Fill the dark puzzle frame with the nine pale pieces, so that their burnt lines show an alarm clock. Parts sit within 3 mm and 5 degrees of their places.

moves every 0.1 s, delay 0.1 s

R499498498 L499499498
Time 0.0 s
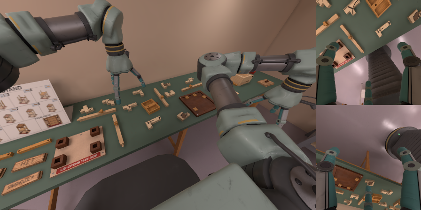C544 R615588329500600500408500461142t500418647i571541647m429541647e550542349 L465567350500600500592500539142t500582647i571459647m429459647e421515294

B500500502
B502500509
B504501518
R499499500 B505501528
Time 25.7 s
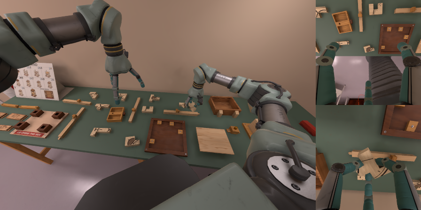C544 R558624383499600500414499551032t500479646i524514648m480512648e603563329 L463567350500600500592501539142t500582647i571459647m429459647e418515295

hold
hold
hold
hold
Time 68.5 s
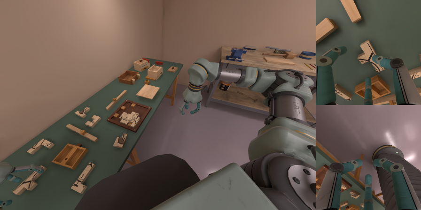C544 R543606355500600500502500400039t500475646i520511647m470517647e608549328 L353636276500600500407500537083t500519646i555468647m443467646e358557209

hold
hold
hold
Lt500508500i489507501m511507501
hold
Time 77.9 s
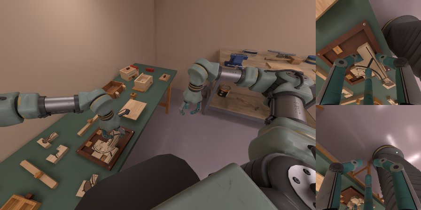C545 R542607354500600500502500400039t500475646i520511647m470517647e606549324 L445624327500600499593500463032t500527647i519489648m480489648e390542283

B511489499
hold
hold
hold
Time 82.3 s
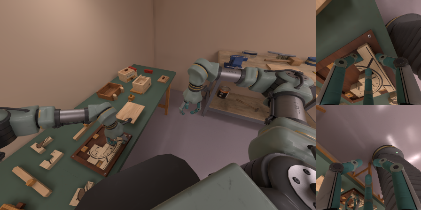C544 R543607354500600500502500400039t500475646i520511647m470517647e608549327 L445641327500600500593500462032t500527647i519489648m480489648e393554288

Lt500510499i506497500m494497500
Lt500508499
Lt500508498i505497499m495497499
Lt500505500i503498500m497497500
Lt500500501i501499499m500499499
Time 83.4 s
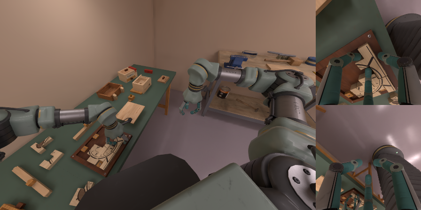C544 R543607354500600500502500400039t500475646i520511647m470517647e608549327 L445641327500600500593500462044t500534647i525486647m476486647e393554288

L498482498
L492468496500497500500
L482460493500491500500
L468462488500478500500
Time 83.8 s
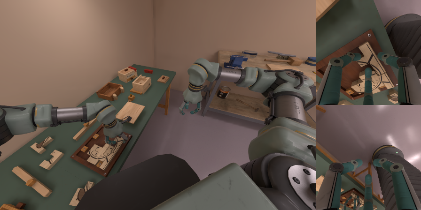C544 R543607354500600500502500400039t500475646i520511647m470517647e608549327 L444637327500600500593500462044t500534647i525486647m476486647e392551287

L457472484500466500500
L448484481500457499500
L445492480500452500500
L443496479500451500500
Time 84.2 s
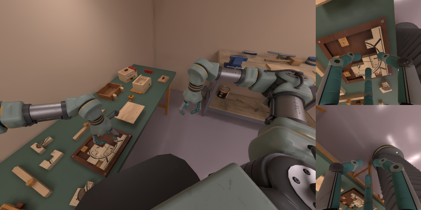C544 R543607354500600500502500400039t500475646i520511647m470517647e608549327 L432627323500600500600500492044t500534647i525486646m476486647e383545278

L443498479500450500500
L443499479500451500500
L443499479500450500500
L443499479500451500500
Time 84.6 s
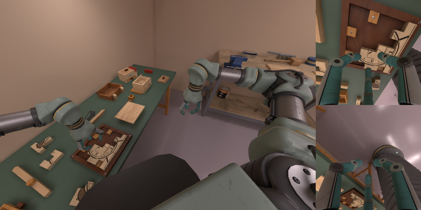C544 R543607354500600500502500400039t500475646i520511647m470517647e608549327 L415626317500600500589500546044t500534647i525486647m476486647e372547264

L442499480500450500500
L442499480500451500500
L442499480500450500500
L443499479500451500500
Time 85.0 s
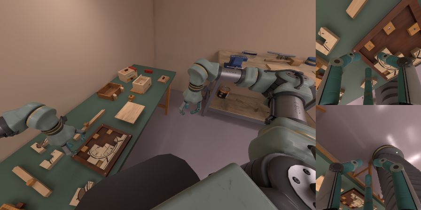C544 R543607354500600500502500400039t500475646i520511647m470517647e608549327 L396626311500600500552499586044t500534647i525486647m476486647e364549250

L443500479499451501500
L444501479500451501500
L444504480500451501500
L448513481500454500500
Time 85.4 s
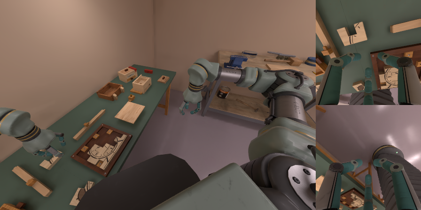C544 R543607354500600500502500400039t500475646i520511647m470517647e608549328 L378626305500600500499500600044t500534647i525486647m476486647e360551238

L454521483500460500500
L469526488500473500500
L483524493
L494516497
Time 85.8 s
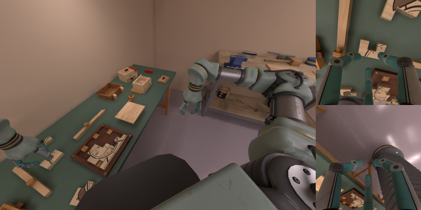C544 R543607355500600500502500400039t500475646i520511647m470517647e608549328 L363632300500600500454500589044t500534647i525486647m476486647e359555231

L498508499
hold
L501500499
hold
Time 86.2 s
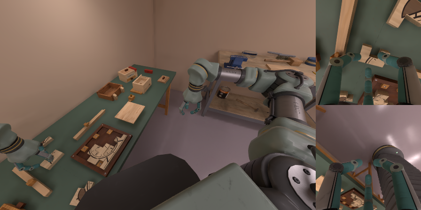C544 R543607355500600500502500400039t500475646i520511647m470517647e608549328 L361636299500600500451500587044t500534647i525486646m476486647e359557231

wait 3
L501498500
hold
hold
Lt500492501i507496500m493496500
L501499499
Lt500491500i507496500m493496500
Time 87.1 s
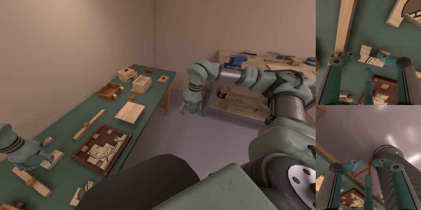C544 R543607355500600500502500400039t500475646i520511647m470517647e608549328 L361636299500600500451500587046t500530647i527484647m473484647e359557231

Lt500491499i507496500m494497500
Lt500493499
hold
hold
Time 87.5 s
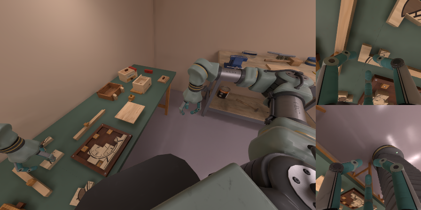C544 R543607355500600500502500400039t500475646i520511647m470517647e608549328 L361636299500600500451500587050t500520647i535480647m466481647e359557231

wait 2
L501502499
L501506499
L501513499
L501518500
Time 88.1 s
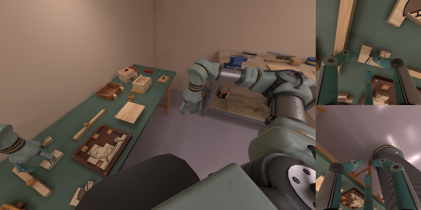C544 R543607355500600500502500400039t500475646i520511647m470517647e608549328 L361638299500600500451500587050t500519647i536479647m466480647e359558231

L500518500
L500514499
L500508499
hold
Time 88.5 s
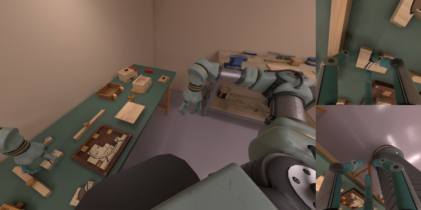C544 R543607355500600500502500400039t500475646i520511647m470517647e608549327 L361643299500600500451500587050t500519647i536479647m466480647e360560232

hold
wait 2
Lt500494501i493504500m507504500
hold
Lt500493500i493504500m507504500
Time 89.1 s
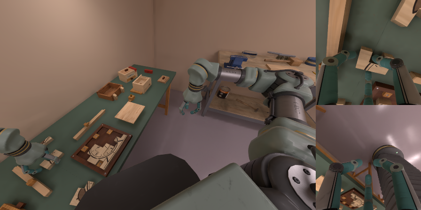C544 R543607355500600500502500400039t500475646i520511647m470517647e608549328 L361644299500600500451500587048t500518647i535480647m467481647e360561233

Lt500495499i495503500m506503500
Lt500495499i494503500m505503500
Lt500492498i493504500m508504499
Lt500490497i492504499m509505498
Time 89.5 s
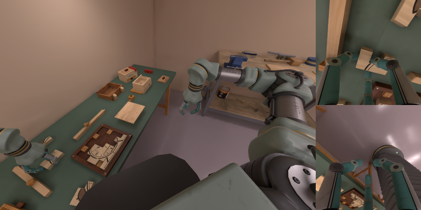C544 R543607355500600500502500400039t500475646i520511647m470517647e608549328 L361644299500600500451500587035t500512648i529483647m472484648e360561233

Lt500489496i491505498m510506497
Lt500489495i490507497
Lt500489494m510508497
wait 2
L501491499
L501482499
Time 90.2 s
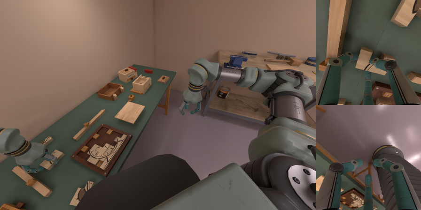C544 R543607355500600500502500400039t500475646i520511647m470517647e608549328 L361644299500600500451500587034t500510647i528483648m473483648e360561233

L502467500500502500500
L505457501500506500500
L512455506500519500500
L520460510500532500500
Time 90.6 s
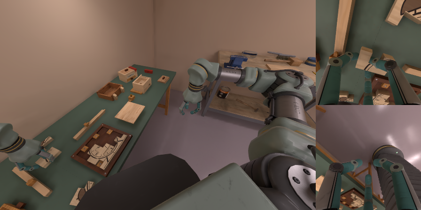C544 R543607354500600500502500400039t500475646i520511647m470517647e608549328 L362634299500600500454500589034t500509647i528483648m472483648e359557231

Re498500501 L529470514500543500500e503481518
L534479517500547500500e505484524
L538487518500549500500
L539492519500549500500
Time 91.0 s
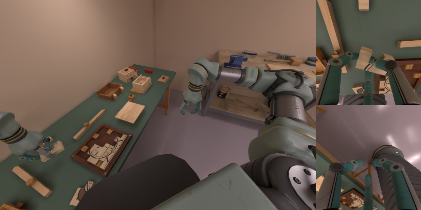C544 R543607355500600500502500400039t500475646i520511647m470517647e608549328 L371625304500600500497500600034t500509647i528483648m472483648e360551235

L540495519500549500500
L541497519500549499500
L541498519500549499500
L541499520500549499500
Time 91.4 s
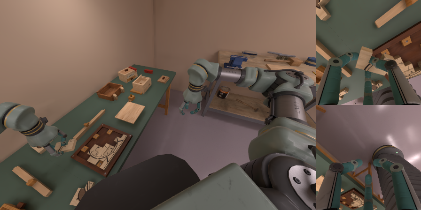C544 R543607354500600500502500400039t500475646i520511647m470517647e608549327 L383624311500600500550500587034t500509647i528483648m472483648e362549244

L541499520501549500500
L541498520501550500500
L540498519501550500500
L540498519500550499500
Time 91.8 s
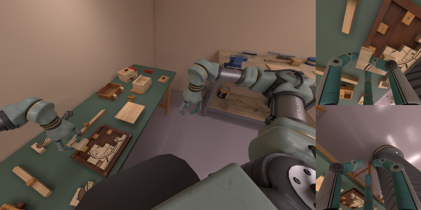C544 R543607354500600500502500400039t500475646i520511647m470517647e608549327 L396624317500600500588500548034t500509647i528483648m472483648e366547254

L540499519500549499500
L540499520500549499500
L540499520501549500500
L540499520501549500500
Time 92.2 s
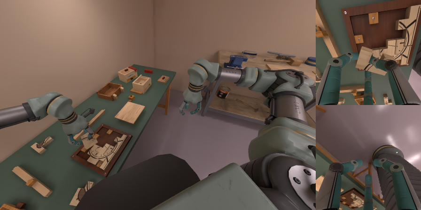C544 R543607354500600500502500400039t500475646i520511647m470517647e608549327 L409624324501600499600499495034t500509647i528483648m472483648e372545265

L540500519501549500500
L540501519500549499500
L539506519500549499500
L537511518501548499500
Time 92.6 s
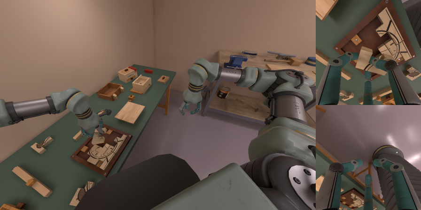C544 R543607354500600500502500400039t500475646i520511647m470517647e608549327 L422625331501600499583499444034t500509647i528483648m472483648e380544276

L532520514501542499500
L525526511501533500500
L515526506500520500500
L507521502
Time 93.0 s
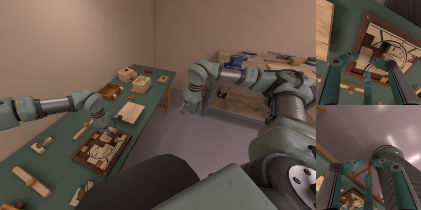C544 R543607354500600500502500400039t500475646i520511647m470517647e608549327 L432631336501600499550499413034t500509647i528483648m472483648e389546284

L502512500
L500506498501501500500
hold
hold
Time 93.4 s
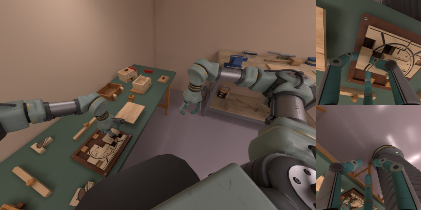C544 R543607354500600500502500400039t500475646i520511647m470517647e608549327 L433636336501600499545499411034t500509647i528483648m472483648e391550286

hold
hold
L499498499
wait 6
L499499498
hold
hold
L499499498501500501500
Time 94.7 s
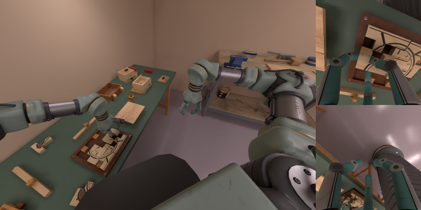C544 R543607354500600500502500400039t500475646i520511647m470517647e608549327 L433636336501600500545499411034t500509647i528483648m472483648e391550286

L499501498503500502500
L500502498
L500503498503500501500
L500504499
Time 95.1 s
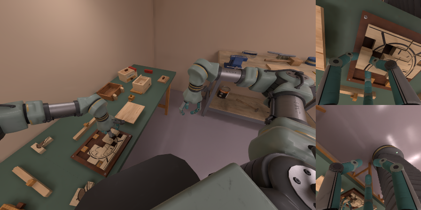C544 R543607354500600500502500400039t500475646i520511647m470517647e608549327 L433637336499600502545502411034t500509647i528483648m472483648e390550286

L499505499
L499505498
L500504498
L500504498
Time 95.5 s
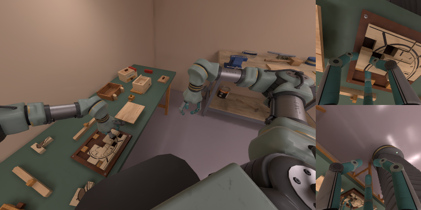C544 R543607354500600500502500400039t500475646i520511647m470517647e608549327 L433639336499600503545503411034t500509647i528483648m472483648e390551286

L500504498
L500504498
L500503499
hold
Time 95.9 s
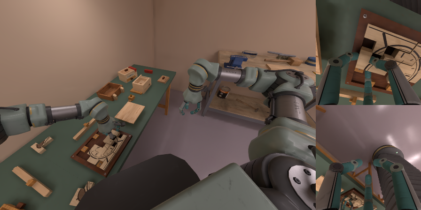C544 R543607354500600500502500400039t500475646i520511647m470517647e608549327 L433640336499600503545503411034t500509647i528483648m472483648e390552286

L499501499
hold
hold
hold
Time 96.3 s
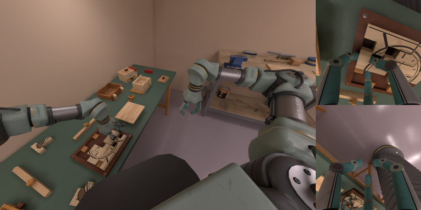C544 R543607354500600500502500400039t500475646i520511647m470517647e608549327 L433641336499600503545503411034t500509647i528483648m472483648e390553286

L500499499t500507500i506496500m494496500
Lt500506499i507496500m493496500
Lt500506499i507496500m493496500
Lt500504500i505497500m495497500
Lt500500501i501500499m499500499
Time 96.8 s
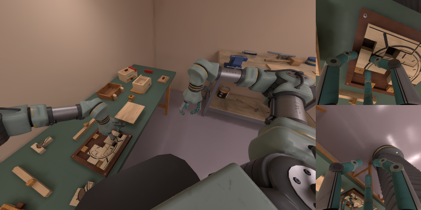C544 R543607354500600500502500400039t500475646i520511647m470517647e608549327 L433641336499600503545503411046t500515646i533480648m467480648e391553286

Lt500498501m500501499
Lt500497500
Li500501500
Li500501500
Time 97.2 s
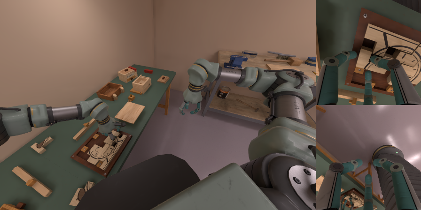C544 R543607354500600500502500400039t500475646i520511647m470517647e608549327 L433641336499600503545503411046t500514647i535480647m466480647e391553286

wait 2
L499498499499500498500
L498497499497500493500
L497496500495500487500
L496496500493500483500
L496496500493500481500
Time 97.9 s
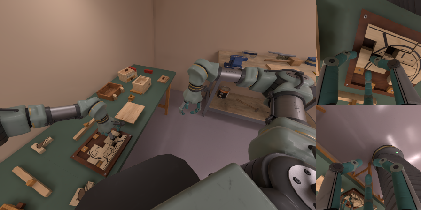C544 R543607354500600500502500400039t500475646i520511647m470517647e608549327 L432641336505600500545498411046t500514647i535480647m466480647e389554285

L497495500493500481500
L500496499495500485500
L502497497496500490500
L505498496
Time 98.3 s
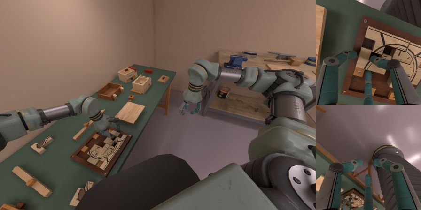C544 R543607354500600500502500400039t500475646i520511647m470517647e608549327 L432640336525597493543482412046t500514647i535480647m466480647e386558282

L506498496
L507498496500500500500
L507499496
L507499496
